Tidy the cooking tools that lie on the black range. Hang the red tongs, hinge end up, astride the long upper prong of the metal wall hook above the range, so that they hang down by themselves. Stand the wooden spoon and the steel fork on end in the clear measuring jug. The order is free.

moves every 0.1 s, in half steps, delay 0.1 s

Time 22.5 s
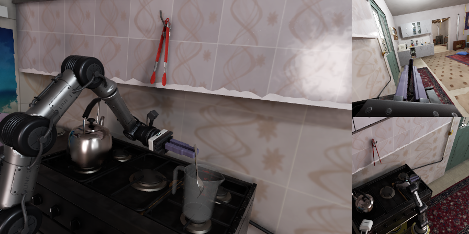C513 R521563404583503444446526420010e444511392

R501544502
R501536502
R500524500
R500514500
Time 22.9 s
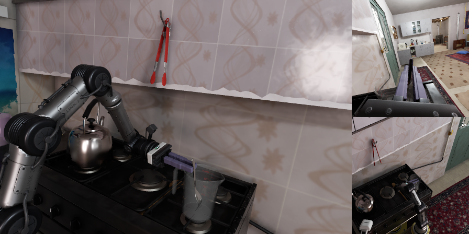C513 R521573404583503444445526420010e447516398

hold
hold
R500502500500500500517
hold
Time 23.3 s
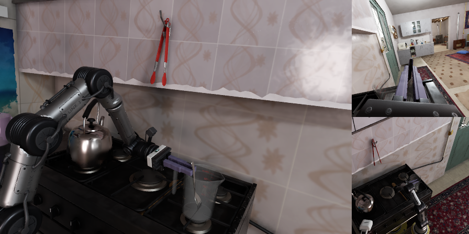C513 R521575404583503444445526420010e447517399

hold
hold
R498498501
R492496506
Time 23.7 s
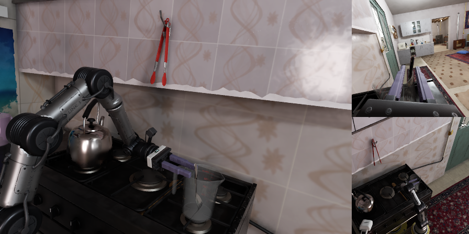C513 R521575404583503444445526420027e447517399

R480494514
R465484524
R453476532502502499500
R447472533513508498500
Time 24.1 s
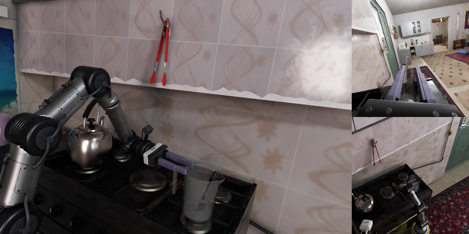C513 R517574407583503444446526420027e444516399

R447474528527514496500
R451486522543524492500
R458500518556532491500
R463510520562538490500
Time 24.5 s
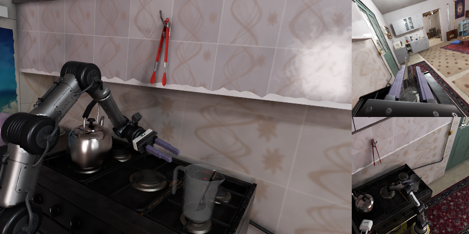C513 R505569414577513437439543434027e439514400

R467518523563540487473
R473526527560540486500
R480530532557542485500
R489532537557546485500
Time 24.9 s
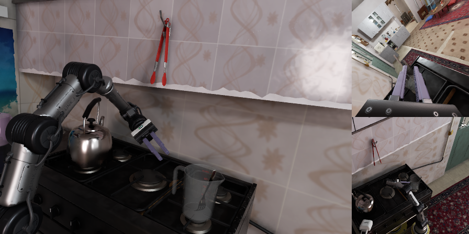C513 R497572419559539429431570482010e439515402

R495532540556546486500
R500532542554548487500
R501532544554550487500
R507530546551552486500
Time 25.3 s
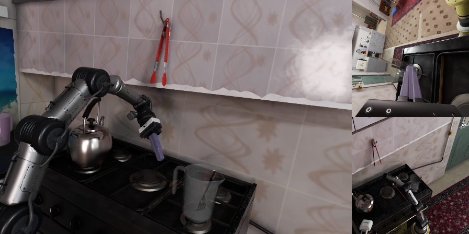C513 R496579428539564433443573537000e444518406

R509528547549552487500
R509530547548554490500
R512528548547556492500
R515528548547556495500
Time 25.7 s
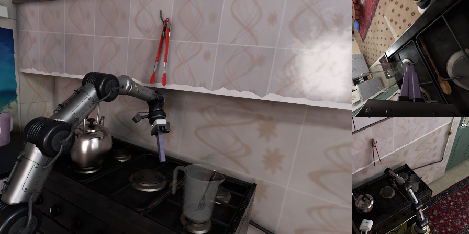C513 R497586438521584450474554580000e451520406

R517526549545558496500
R518524551544558499500
R518524551545558500500
R524528555539554503500
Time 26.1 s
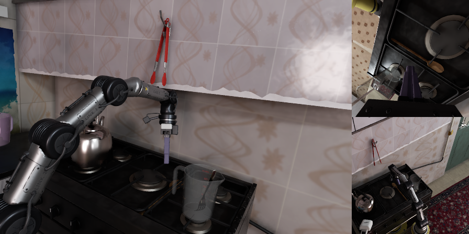C513 R501592450507597476516523596000e457522405

R529532559533546504500
R537546567521528503500
R541556567509512500500
R533566549
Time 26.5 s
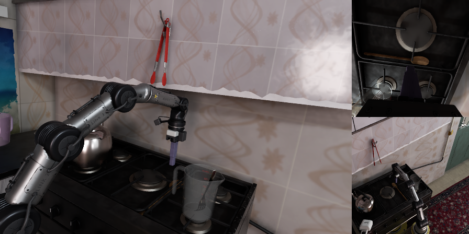C513 R508599463500600499547501588000e464528406

R518566529502500499500
R509552514
R502534504
R499518498
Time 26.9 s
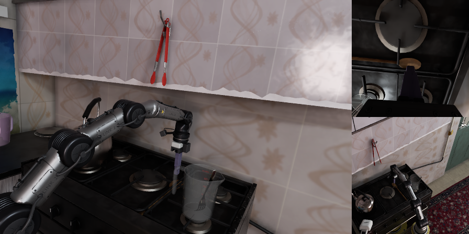C513 R513613470500600500549500587000e469539413

hold
R500498500
hold
R498500501
R498510501
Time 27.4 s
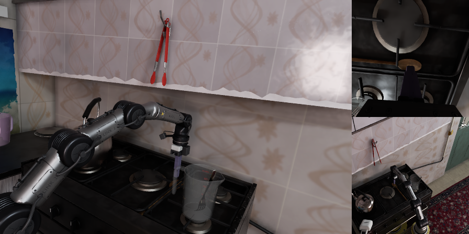C513 R513615470500600500549500587000e469539413

R496522502
R496530500
R496534502
R498532501
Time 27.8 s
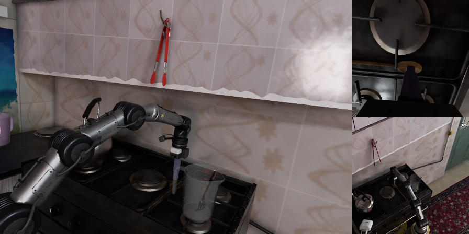C513 R512619471500600500549500587000e469540414

R497526504500504500500
R494516510500510500500
R489508514500512500500
R491504513500512500500
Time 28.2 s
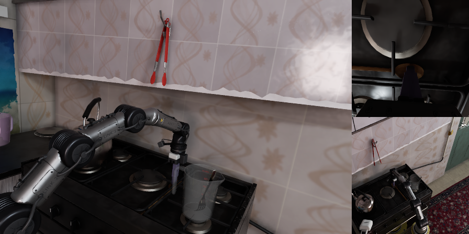C513 R511625472500600500552500585000e469543415

R494504510500510500500
R495504504
hold
hold
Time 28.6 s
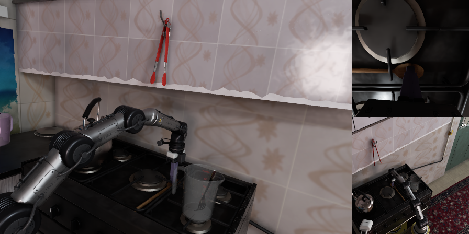C513 R510625474500600500558500582000e468544417

R498492501
R498476501
R500452500
R499436498500496500525
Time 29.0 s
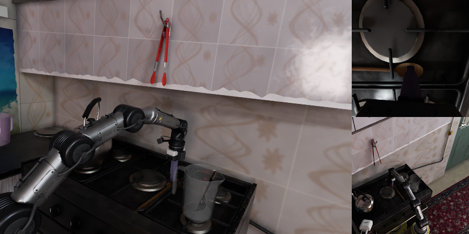C513 R509621474500600500557500582000e468543416

R496432493497482499500
R491434486496464495500
R480442472492446493500
R469452459489434492500
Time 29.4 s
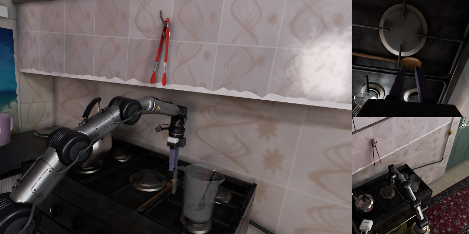C513 R508607472503600498540501592025e466537414

R462466450488428493500
R457478443487426495500
R455488440485428496500
R455496440485428496500
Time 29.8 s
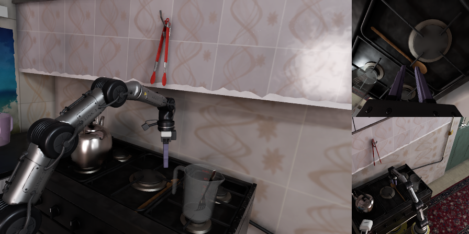C513 R499600460511599492486509599025e456523406

R458504441484428499500
R462512441484428499500
R467526447484430499500
R479538457482436500500
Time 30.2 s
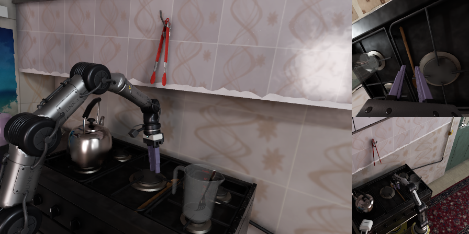C513 R490601447518598489437520575025e446514396

R493550468487452500500
R504558480491470500500
R508548489496486500500
R506530495
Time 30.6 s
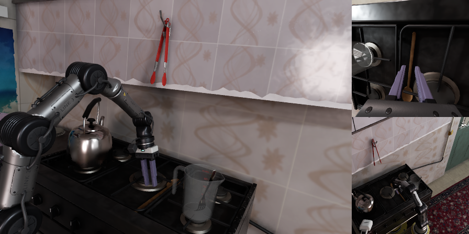C513 R489613441523597487417526549025e445514394

R504514498
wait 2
R500500500
R500502500
R502508499502500504500
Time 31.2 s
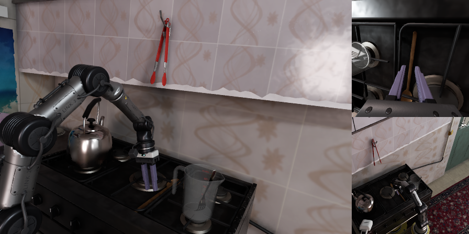C513 R490616440523597487416526548025e446515395

R504516500504502507500
R504528500505502506500
R504534500505502506500
R506534499503502505500
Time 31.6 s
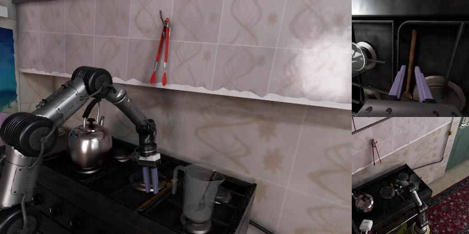C513 R490619440519598489416522550025e448517396

R505528497
R504520498
R502512499
R502508499
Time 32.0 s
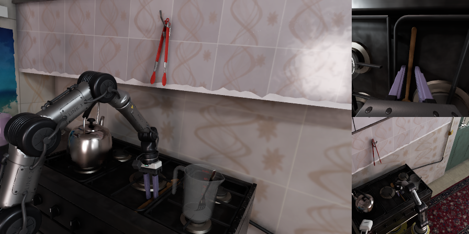C513 R491625440516598490416519551025e450519397

R502508499500500500475
hold
hold
hold
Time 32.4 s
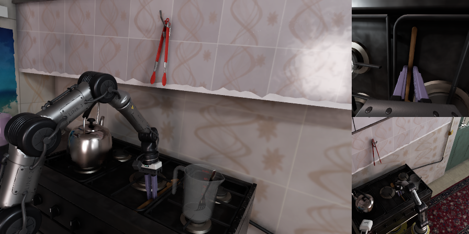C513 R491626440516598490416519550012e451519397

hold
hold
R500496500496500502500
R499486498493498504500
R498476496490498507500
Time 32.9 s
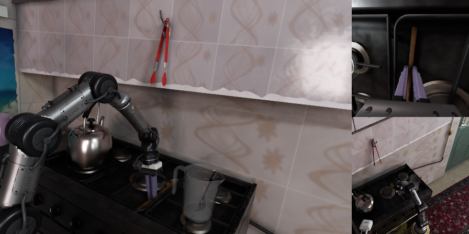C513 R491625440516598489416519550011e451520398

R496470491488498508500
R494472483486498507500
R490476476486498507500
R484482468488498508500
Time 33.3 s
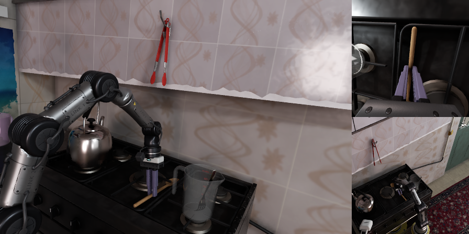C513 R491620438511598481414519547011e451519398

R481484460492496506500
R476486456493496504500
R475486454493496504500
R477486458496496502500
